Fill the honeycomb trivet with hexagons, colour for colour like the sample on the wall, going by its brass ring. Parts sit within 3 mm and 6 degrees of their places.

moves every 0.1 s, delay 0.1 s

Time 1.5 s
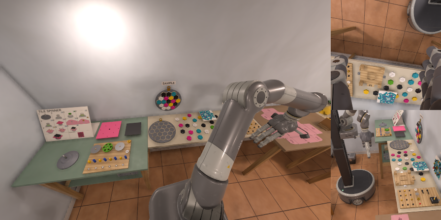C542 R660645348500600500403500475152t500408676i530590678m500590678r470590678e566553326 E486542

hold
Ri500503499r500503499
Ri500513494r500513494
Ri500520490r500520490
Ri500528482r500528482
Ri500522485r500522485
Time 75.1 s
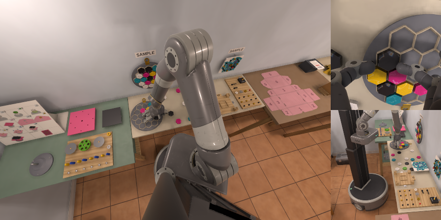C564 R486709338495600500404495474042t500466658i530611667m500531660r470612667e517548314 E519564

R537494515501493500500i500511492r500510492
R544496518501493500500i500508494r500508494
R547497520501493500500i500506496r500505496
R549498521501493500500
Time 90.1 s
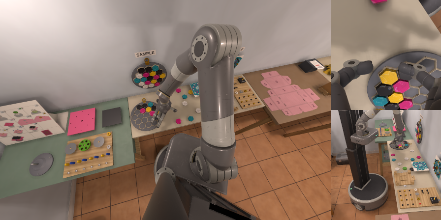C564 R503707340498600498441497420047t500464658i530624657m500534660r470623659e535547318 E519564

R548505477500510499500r500503497
R546506478500509499500
R538508481500509499500
R530509486500509499500
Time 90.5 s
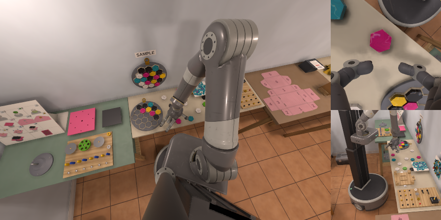C564 R523710331498600499429498429047t500464658i530624657m500534660r470622659e539544316 E519564

R518509491500507499500
R509508495500504499500
R504505498500502499500
hold
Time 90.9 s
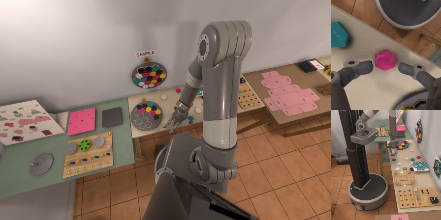C564 R529713328499600499424498435047t500464658i530624657m500534660r470622659e536546318 E519564

hold
R499505500499500501500t500503500m500497500r500502498
R499510500t500504500m500496500
R499508501m500495500
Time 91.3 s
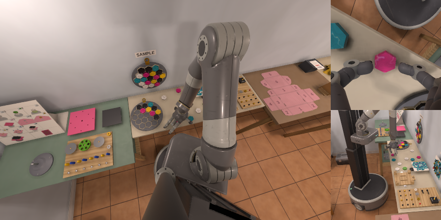C564 R528716328498600498424497435044t500465658i530624657m500532660r470622660e536548320 E519564

R499502500t500506500m500495500r500503497
Rt500506500m500495500
Rm500495500
Rt500500499m500498499
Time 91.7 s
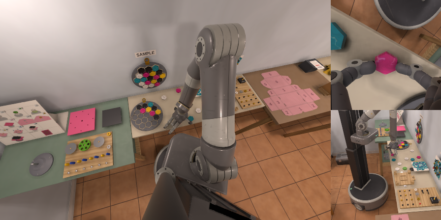C564 R528716328498600498424497435036t500470658i530624657m500529661r470621661e536549320 E519564

Rt500500499i500496503m500496498r500501499
R500500500i500494505r500499501
R500499500t500502499i500493506m500496499r500498502
R500497500i500492506r500498501
R500495500500501500500
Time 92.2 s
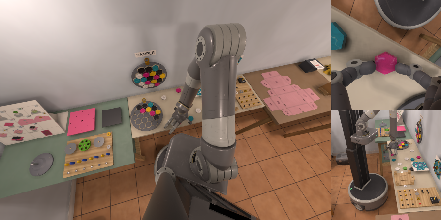C564 R528716328498600498424497435036t500469658i530619662m500528660r470619662e537548320 E519564

R498491499500503500500
R495486499500505500500i500496502r500495504
R484484499500508500500r500494504
R473485498499509501500
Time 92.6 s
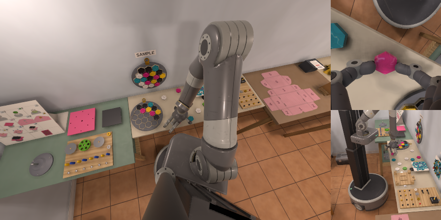C564 R526711328498600498420497440036t500469658i530612667m500528660r470615665e538544315 E519564

R461487497499510501500
R453490496500510501500
R449493495500510500500
R449497495499509500500
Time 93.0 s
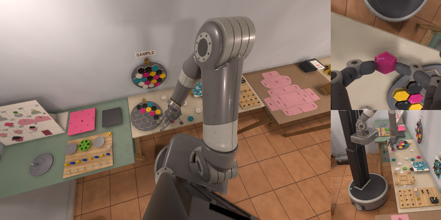C564 R508706327497600498412496453036t500469658i530610667m500528660r470611667e528541310 E519564

R450500496499509501500e467504493
R452502496500510501500e467506493
R458504496500510501500e473507495
R468506497500509501500
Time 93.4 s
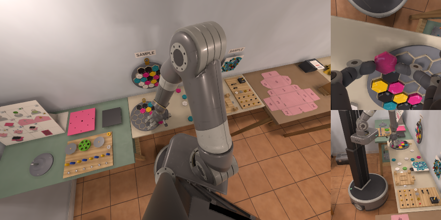C564 R486706325496600498406496467036t500469658i530610667m500528660r470611667e514544307 E519564

R480506499500507501500
R490506499500505501500
R497504499
R500501500
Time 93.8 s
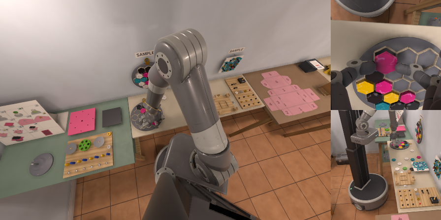C564 R478709324495600498403495476036t500469658i530610667m500528660r470611667e509547307 E519564

hold
hold
R501505500
R501510501
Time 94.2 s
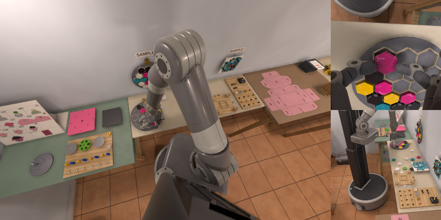C564 R478709324495600498403495476036t500469658i530610667m500528660r470611667e509547308 E519564

R501510501
R500506500
R500502500501500501500
hold
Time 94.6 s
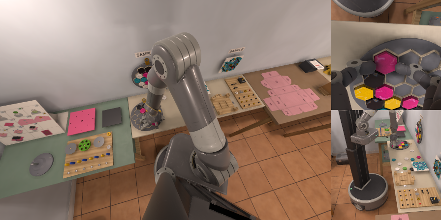C564 R478713324495600498403495476036t500469658i530610667m500528660r470611667e507549309 E519564

hold
Rt500502499m500498499
R500498499t500501500m500499500
R500496499t500499500m500501500
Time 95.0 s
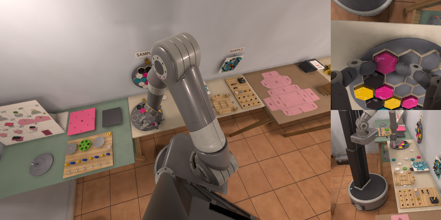C564 R478713324494600499403494476036t500469658i530610667m500528660r470611667e507549309 E519564

R501493501t500497500m500502500
R507491505500500499500t500496500m500504500
R515491510t500495500i500506496m500506500r500506496
R524493517i500509494r500510493
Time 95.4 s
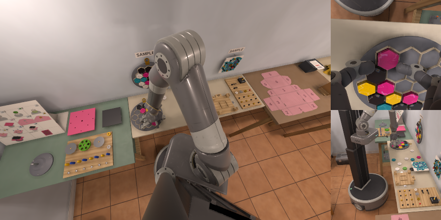C564 R482709326495600499403495476042t500466658i530611667m500531661r470612667e511546308 E519564

R532494523500501500500t500498500i500509494r500511492
R539496527i500508494r500508494
R542497529500501499500i500506495r500505496
R543498531500502499500
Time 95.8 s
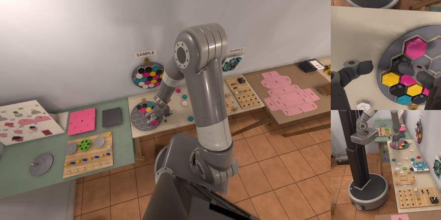C564 R498707338495600499403495477047t500464658i530622659m500534661r470624658e525545314 E519564

R543499531i500503498r500501499
R544501530500501499500
R544501531500501499500
R543502531500501499500r500502498
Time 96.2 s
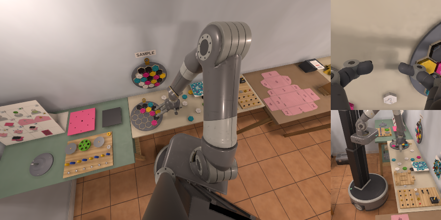C564 R517707352496600499402496479047t500464658i530625657m500534661r470623659e541547320 E519564

R543503530
R543505530500502499500
R542506530
R535508525501501499500
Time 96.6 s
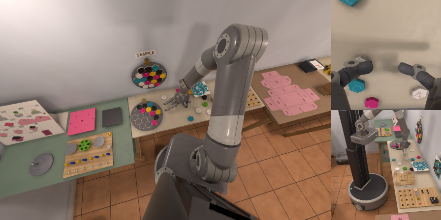C564 R536709365497600498402497481047t500464658i530625657m500534661r470623659e555552324 E519564

R527509519501501499500
R516509511
R508508505
R503505502
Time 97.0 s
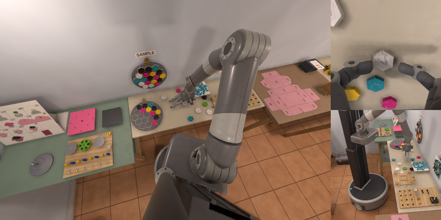C564 R544713371498600499402497482047t500464658i530624657m500534661r470623659e560557327 E519564

hold
hold
R500499500
hold
hold
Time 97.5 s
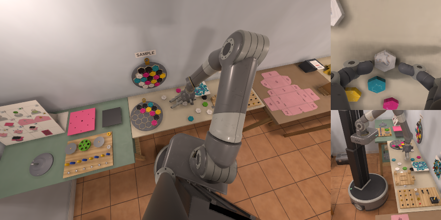C564 R544714371498600499402498482047t500464658i530624657m500534661r470623659e560557327 E519564

R500505500t500504500m500496499r500502498
R500509500500501500500
R500507500m500495500
Rt500506500m500495500r500502498
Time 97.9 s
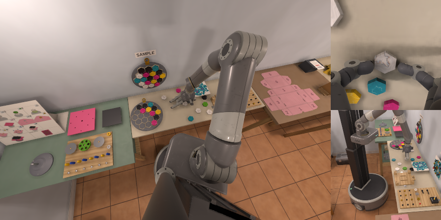C564 R544716371498600499402498482042t500466658i530624657m500531660r470622659e560559328 E519564

R500500499m500495500
Rt500505500m500495500
Rt500499499m500498499
R500500500t500500499i500498502m500496499r500500499
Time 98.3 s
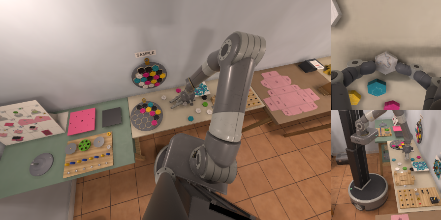C564 R544716371498600499402498482036t500470659i530624657m500528661r470622660e560559329 E519564

Ri500495504m500496498r500498501
R500498500t500502499i500494505r500497502
R500497499i500495504m500497499r500499501
R500495500t500503499i500494505
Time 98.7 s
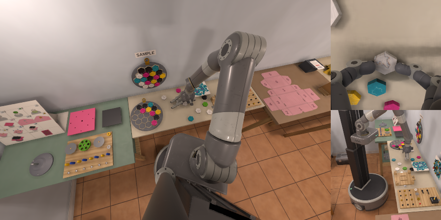C564 R544715371498600499402498482036t500468658i530619662m500527660r470614666e560558328 E519564

R497491500500503501500i500494504r500503498
R493488499500506501500
R483487496500509500500
R471488493500511500500i500497502e472488494
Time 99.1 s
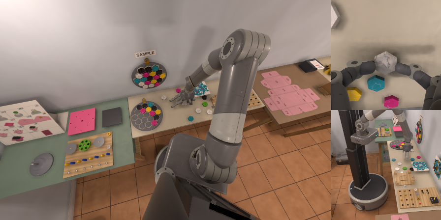C564 R540711370497600500400497491036t500469658i530613666m500528660r470617664e557555326 E519564

R460490491500511500500e465490494
R454492490500511499500e463492494
R452494490500511499500e463494493
R451495489500511500500e463496493
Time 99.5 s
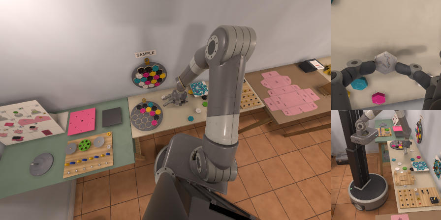C564 R521707366498600500400498508036t500469658i530610668m500528660r470617664e541551323 E519564

R450496489500511501500
R451497489500511500500
R451498489500511500500
R450498489500511500500
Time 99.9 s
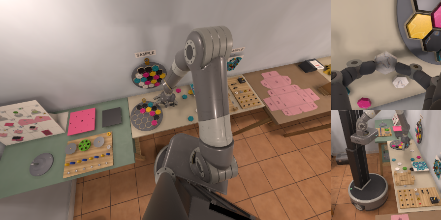C564 R499706361498600501403498526036t500469658i530610668m500528660r470617664e525550319 E519564

R451498490500512501500
R451499490500511501500
R452500489500511500500
R451500489500511500500
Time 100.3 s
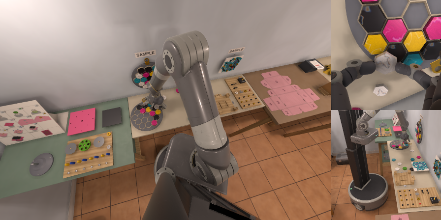C564 R478706356498600501410498543036t500469658i530610668m500528660r470617664e510552314 E519564

R450500489500511500500
R451501490500511501500
R451502490500511501500
R453504490500511500500
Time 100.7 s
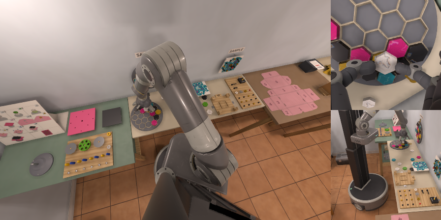C564 R456706352498600501419498558036t500469658i530610668m500528660r470617664e496557308 E519564

R459504491501511500500
R469505493501511501500
R481505495500509501500
R490504498500506500500
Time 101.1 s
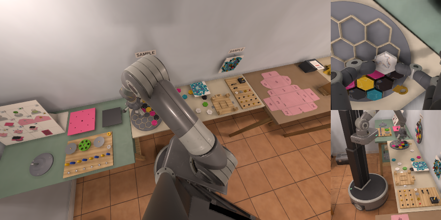C564 R441709348498600502429498570036t500469658i530610668m500528660r470617664e487562304 E519564

R495502500
hold
hold
R501500500500500501500
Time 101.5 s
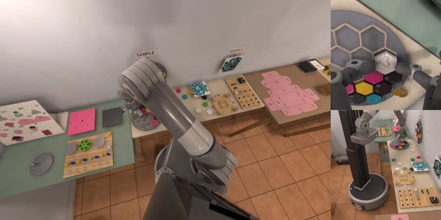C564 R440709348498600502431498572036t500469658i530610668m500528660r470617664e485563303 E519564

hold
hold
R501504499
R502509499
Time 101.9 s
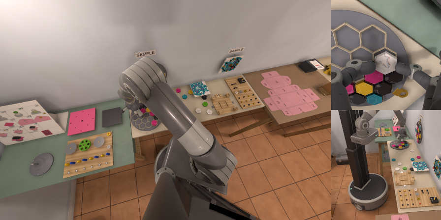C564 R440710348498600502431497572036t500469658i530610668m500528660r470617664e485563304 E519564

R501509500500500499500
R500505500
R500502499
hold
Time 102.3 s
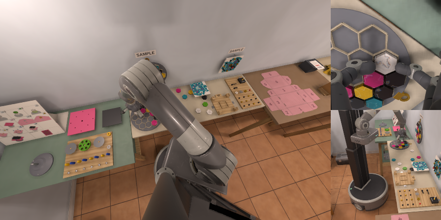C564 R440713348499600502431498572036t500469658i530610668m500528660r470617664e484565304 E519564

hold
Rt500501499m500498499
R500499500t500501500m500499500
R500496500t500498500m500502500
R502493501500499500500t500497500m500503500
R508492503500497500500t500495500m500505500
